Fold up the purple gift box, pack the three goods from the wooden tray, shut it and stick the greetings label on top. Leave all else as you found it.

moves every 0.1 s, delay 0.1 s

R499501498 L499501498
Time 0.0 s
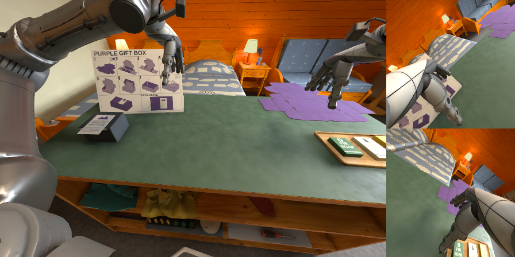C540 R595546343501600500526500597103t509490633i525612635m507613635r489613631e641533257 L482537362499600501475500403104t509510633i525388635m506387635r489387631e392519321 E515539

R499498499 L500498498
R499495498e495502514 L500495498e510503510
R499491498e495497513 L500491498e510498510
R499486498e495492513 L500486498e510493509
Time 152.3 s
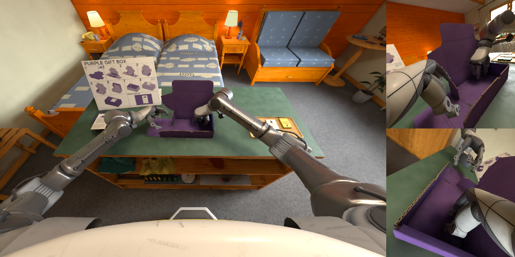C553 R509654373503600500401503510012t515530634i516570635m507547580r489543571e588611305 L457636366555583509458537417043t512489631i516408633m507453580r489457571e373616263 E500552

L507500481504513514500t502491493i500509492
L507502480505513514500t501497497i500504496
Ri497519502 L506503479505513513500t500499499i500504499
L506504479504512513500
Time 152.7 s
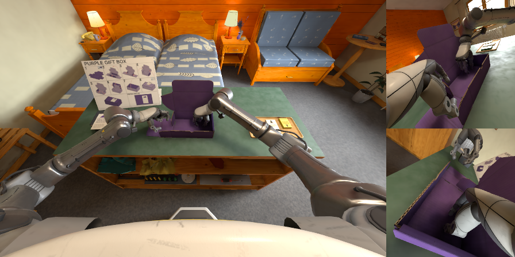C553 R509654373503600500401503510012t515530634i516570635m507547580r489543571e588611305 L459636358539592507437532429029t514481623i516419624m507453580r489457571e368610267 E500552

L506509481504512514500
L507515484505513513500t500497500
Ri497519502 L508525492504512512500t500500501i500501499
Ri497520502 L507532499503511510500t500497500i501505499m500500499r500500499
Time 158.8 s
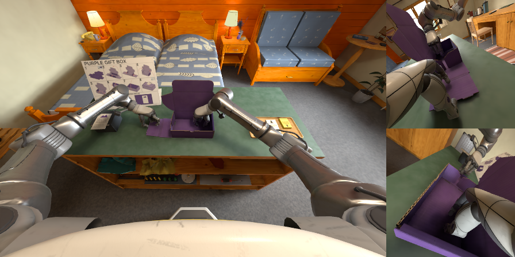C553 R509654373503600500401503510013t515530634i516571636m507547580r489543571e589611305 L436654370517597480402516493028t514481623i517421624m506453580r489456572e378591298 E500552

Ri496523501 L502491499501501493500t502488498
L502490500501500492500t502488497
L502491499500500492500t502488497
L503495499500500493500t502488497
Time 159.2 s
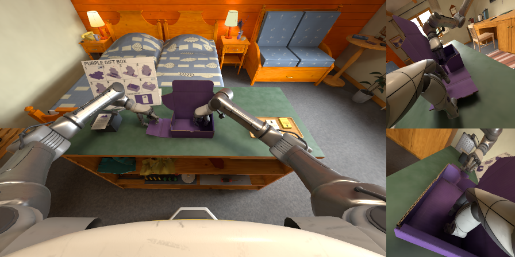C553 R509654373503600500401503510013t515530634i516571635m507547580r489543571e589611305 L437650370526595482403525494026t515479623i517421624m506453580r489456572e377592297 E500552

L505499499500500494500
Ri496524501 L506496499501500492500
L507490499502500490500
L509487499504499490500t502491500
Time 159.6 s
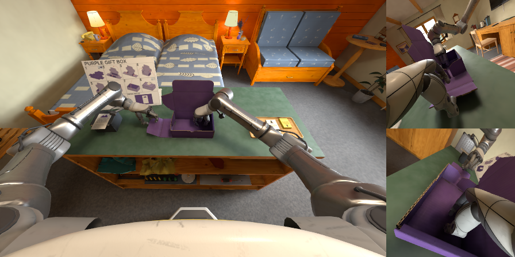C553 R509654373503600500401503510013t515530634i516571635m507547580r489543571e589611305 L437647370534592482406533493023t515477621i517421624m506453580r489456572e377593296 E500552

L511486499504498490500
Ri497524501 L512487498505498490500t501495501e504504501
L511489498506497492500t499503502
L511491498507496495500t499508502
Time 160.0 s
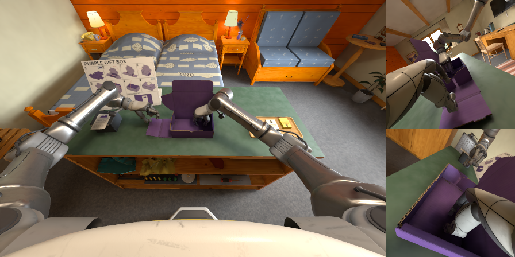C553 R509654373503600500401503510013t515530634i516572635m507547580r489543571e588611305 L442640370546588489411546494015t517468621i517421624m506453580r489456572e375595293 E500552

L511492499506497499500t499508501
L499497500503498504500
L485503501501499509500
Ri496522502 L475516500500500513500t500501500
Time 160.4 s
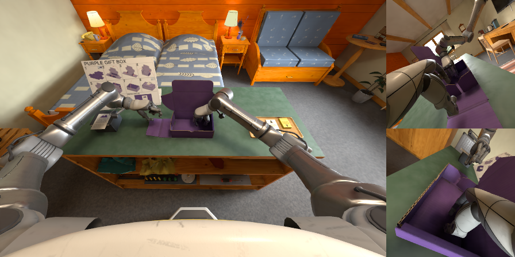C553 R509654373503600500401503510013t515530634i516572635m507547580r489543571e588611305 L446637370547588497412547494023t515476622i517421624m506453580r489456572e372595290 E500552

L473528500499500515500
L476537500500500516500
L482539501501499515500
L491533501501499511500e512502513
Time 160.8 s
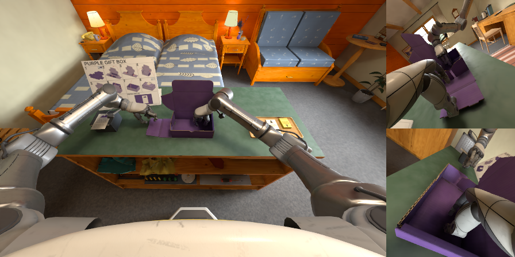C553 R509654373503600500401503510013t515530634i516572636m507547580r489543571e588611305 L435647371529596497404529494024t515477622i517421624m506453580r489456572e371592290 E500552

L499524500500500507500
L505513500500500504500
L507507499500500501500
L506501499502500496500
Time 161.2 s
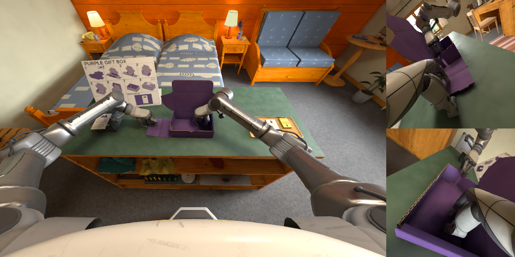C553 R509654373503600500401503510013t515530634i516572636m507547580r489543571e588611305 L433657371518598497402517493024t515477622i517421624m506453580r489456572e372593291 E500552

L503499499503499492500
L500495499503499488500
Ri497522501 L498492499503499485500
L498491500503500483500
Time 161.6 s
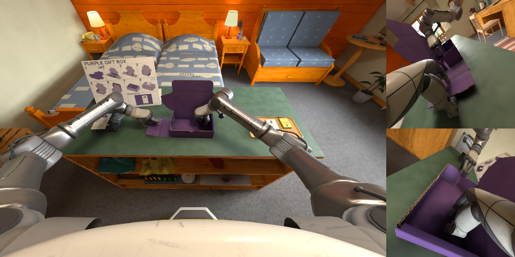C553 R509654373503600500401503510013t515530634i516572636m507547580r489543571e588611305 L436655371527596501404527493024t515477622i517421624m506453580r489456572e372595289 E500552

L500491500502500483500
L503494500501500487500
Ri496523501 L507497499500500492500
L511499499
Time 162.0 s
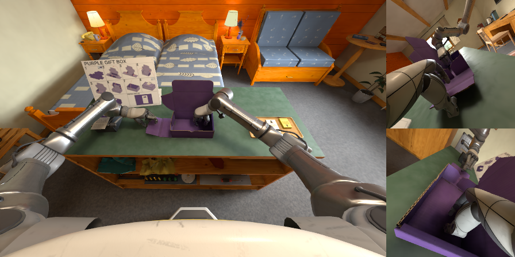C553 R509654373503600500401503510013t515530634i516571636m507547580r489543571e588611305 L437651371547588504412547494024t515477622i517421624m506453580r489456572e373600286 E500552

L514500499
L516499499
L515496500
L513491500e507495513
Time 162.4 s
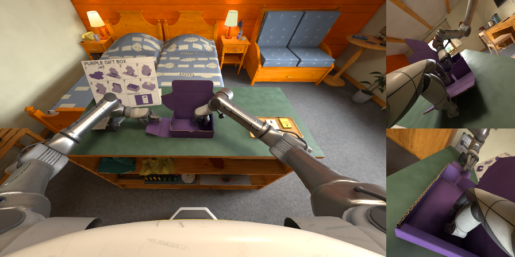C553 R509654373503600500401503510013t515530634i516572635m507547580r489543571e588611305 L443650370550587503413550495025t515478622i517421624m506453580r489456572e375602286 E500552

L511485500
Ri496523501 L512478500t500498499
L516474499
L522471499499500503500
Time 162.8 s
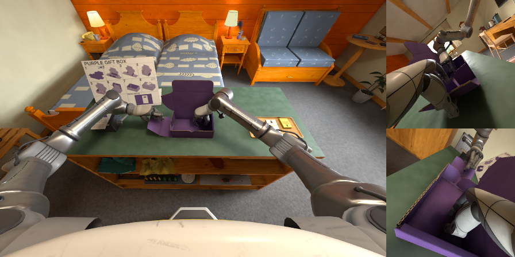C553 R509654373503600500401503510013t515530634i516571635m507547580r489543571e588611305 L449644370549587504413550495026t515479622i517421624m506453580r489456572e374599287 E500552

L528472499499500507500
L535476500499500511500
Ri497523501 L540480499500499513500t501497500e515476533
L545487499500499514500
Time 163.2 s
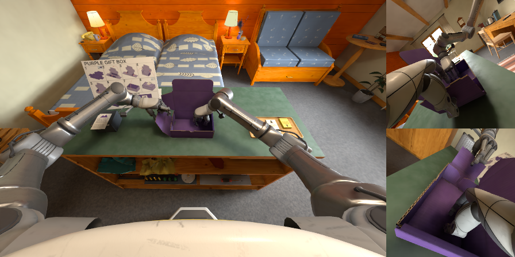C553 R509654373503600500401503510013t515530634i516572635m507547580r489543571e588611305 L460632370541591502409541494026t515479622i517421624m506453580r489456572e373593293 E500552

L546495499499500514500
L543504499499500512500t501494499
L535507499500500510500r500501499
L514498500500500507500t503485499
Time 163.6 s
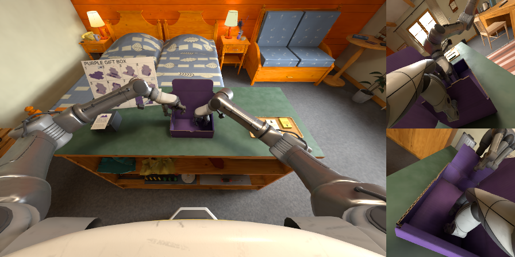C553 R509654373503600500401503510013t515530634i516572635m507547580r489543571e588611305 L477629370521598501403522493034t513487623i517421624m506453580r489456573e381585305 E500552

L491485501500500504500t502488499
L473474500500499502500
L468473499
Ri496521502 L478482500t500499500
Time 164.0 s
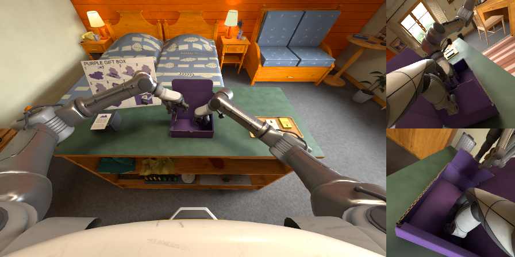C553 R509654373503600500401503510013t515530634i516572635m507547580r489543571e588611305 L477624370514599501401514493019t516472622i517421624m506453580r489457571e381580307 E500552

Lt500501500
Lt499505501
Lt499506501
hold
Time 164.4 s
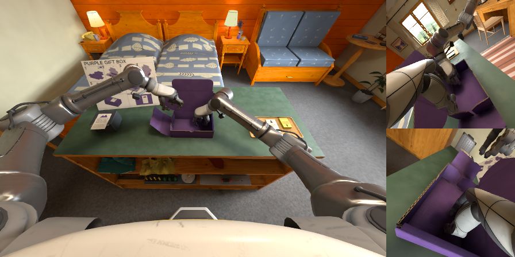C553 R509654373503600500401503510013t515530634i516572635m507547580r489543571e588611305 L472619370514599501401514493020t516473622i517421624m506453580r489457571e378577306 E500552

Lt499504503i499496504
Lt497512509i498486510
Ri497521502 Lt495523511i499475510
Lt495526507i501475505
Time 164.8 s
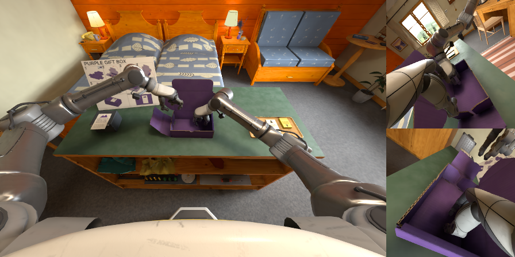C553 R509654373503600500401503510013t515530634i516572635m507547580r489543571e588611305 L472619370514599501401514493031t514481627i516414630m506453580r489457571e378577306 E500552

Ri497521502 Lt497520501i502486501
Li501494499
Lt499505499
hold
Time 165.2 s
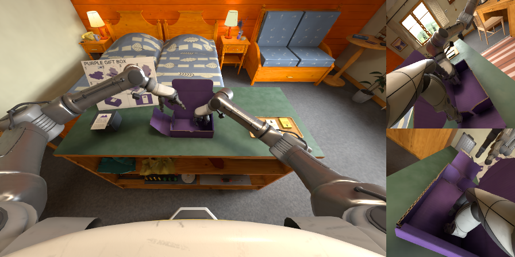C553 R509654373503600500401503510013t515530634i516572636m507547580r489543571e588611305 L472619370514599501401514493071t509508633i517389635m506453580r489457571e378577306 E500552

L496501500t501496500i500501500
L485501500500500498500t501492501i499504500
Ri497521501 L473501499500500495500t502490501i500506500
L464501499500499494500t502490500i500506499e487501487
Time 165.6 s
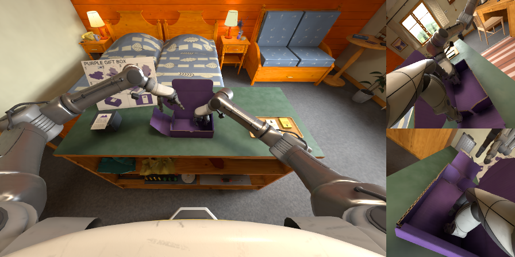C553 R509654373503600500401503510013t515530634i516572636m507547580r489543571e588611305 L470618370514599501401514493065t510505634i516395636m506453580r489457571e377577305 E500552

L461501499501499494500t502490500e487500487
L460501499500500494500t502490500i500502498e488500487
L461502498500500494500t502490500i500503499
Ri496522501 L461503499500499493500t502489500i500507500
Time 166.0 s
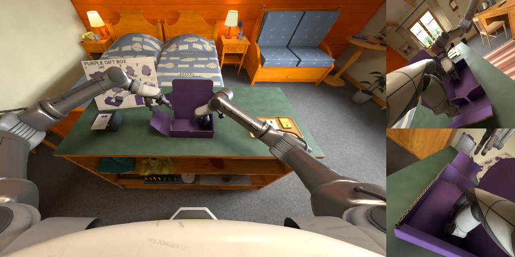C553 R509654373503600500401503510013t515530634i516571635m507547580r489543571e588611305 L455618369523597502403523493049t512492634i516402636m506453580r489457571e368576296 E500552

L462506499500499492500t502490500i500510500
L464509500500500492500t502492500i500510500
L466512500500500491500t500499500i500510500
L468515500500500490500t500501500i500505500
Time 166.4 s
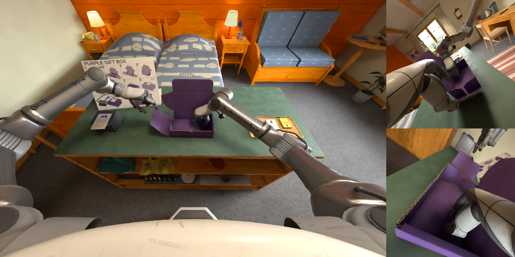C553 R509654373503600500401503510013t515530634i516572635m507547580r489543571e588611305 L441619369533594503406534492031t514480634i516413636m506453580r489457571e363579287 E500552

L470518500500500490500t500501500i500505500
L475520500501500491500t500498500
L483521500501500493500t501497500i500503500
Ri497521502 L493522500500500495500t500493499i500508499m500500499
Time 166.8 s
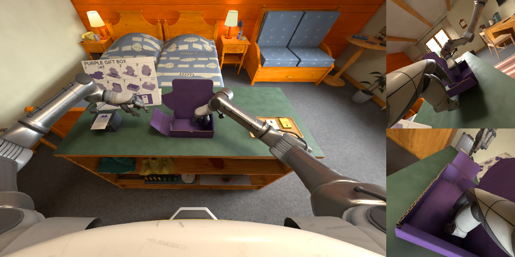C553 R509654373503600500401503510013t515530634i516572635m507547580r489543571e588611305 L429625369546588504412547493027t514480634i517420636m506453580r489457571e362586282 E500552

L501522501500500496500t500500501i500501500m501500500e515513513
L506523500t500500501
L509521500500500498500t500501500m500500501
L514514499
